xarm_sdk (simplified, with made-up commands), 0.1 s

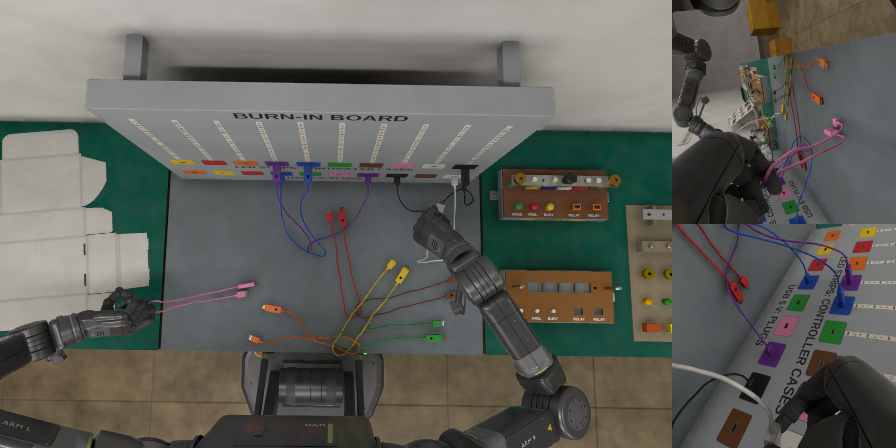R 462 -294 208, 62 -31 -72, 27 95 -18, 3, tips 16 34 124, 16 60 125, 7 45 63, -10 43 56, -22 42 51. L 286 357 163, 73 -34 -59, 42 91 0, 16, tips 17 -25 107, 17 -69 108, 6 -44 74, -10 -40 66, -21 -39 59. Base. Camera 308 -67 1275, 13 -1 -99, 1 -100 1
right.set_servo_cartesian([461.7, -294.5, 208.2, -166.2, 42.4, 173.4])
right.set_gripper_position(30)
right.move_thumb(16.4, 34.1, 123.7)
right.move_index(16.1, 60.1, 125.3)
right.move_middle(6.8, 44.9, 63.0)
right.move_ring(-10.0, 42.8, 56.0)
right.move_little(-21.9, 42.1, 51.0)
left.set_servo_cartesian([286.0, 357.0, 163.0, -179.9, 54.0, 155.2])
left.set_gripper_position(145)
left.move_thumb(16.7, -24.8, 106.7)
left.move_index(17.0, -68.7, 107.6)
left.move_middle(5.8, -43.8, 74.1)
left.move_ring(-9.9, -40.2, 66.2)
left.move_little(-21.3, -38.9, 59.2)
base.move(0.0, 0.0, 0.0)

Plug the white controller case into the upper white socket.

right.set_servo_cartesian([483.3, -294.6, 207.7, -171.9, 48.1, 177.3])
right.set_gripper_position(0)
right.move_thumb(20.8, 65.0, 108.9)
right.move_index(21.7, 29.5, 109.4)
right.move_middle(6.8, 44.9, 62.9)
right.move_ring(-10.2, 42.2, 56.5)
right.move_little(-21.6, 42.1, 51.0)
left.set_servo_cartesian([285.9, 356.9, 163.0, -179.8, 54.0, 155.2])
left.set_gripper_position(143)
left.move_thumb(16.4, -24.8, 106.9)
left.move_index(16.9, -69.3, 107.6)
left.move_middle(5.8, -43.9, 74.2)
left.move_ring(-9.9, -40.2, 66.3)
left.move_little(-21.0, -38.9, 59.2)
